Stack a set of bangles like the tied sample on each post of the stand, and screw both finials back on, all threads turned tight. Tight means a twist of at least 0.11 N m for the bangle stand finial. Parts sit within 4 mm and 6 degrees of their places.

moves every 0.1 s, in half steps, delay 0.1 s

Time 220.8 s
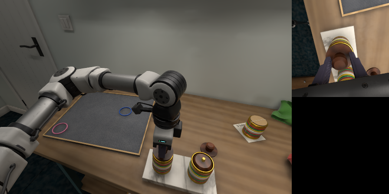C538 R507607314500600500524500597041e429567354

hold
hold
hold
R502500499500454500500
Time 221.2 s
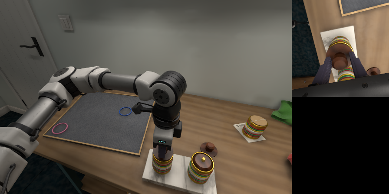C538 R507607314500600500524500597041e429566354

R502500499500408500500
R500500500500382500500
R498500501499380498500
R500500500501380497500
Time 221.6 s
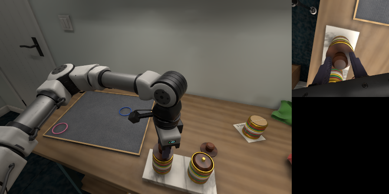C538 R507607313500600500465500594041e428562354

R500500500500380500500
R499500498500380500500
R500500500499380498500
R500498500499380498500
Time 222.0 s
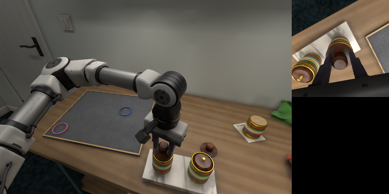C538 R507607313500600500407500537041e426555353

R500500500500380500500
R500500500500380500500
R500500500499382498500
R500500500499382498500e496486495
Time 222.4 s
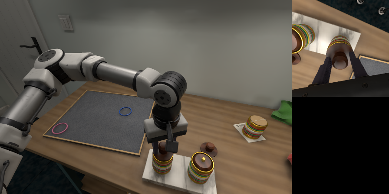C538 R507607313500600500406500466041e426550351

R500500500499380498500e498490496
R500500500500380500500e503502501
R500498500500380500500e501504502
R500500500500382500500e502500499
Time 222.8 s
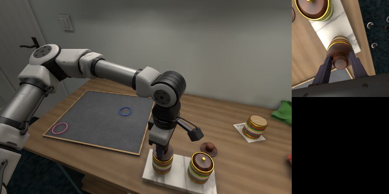C538 R507607313500600500462500408041e425547351

R500500500500380500500e501506502
R500500500502380499500
R502500499501380497500e500500500
R500500500501380497500e500502500
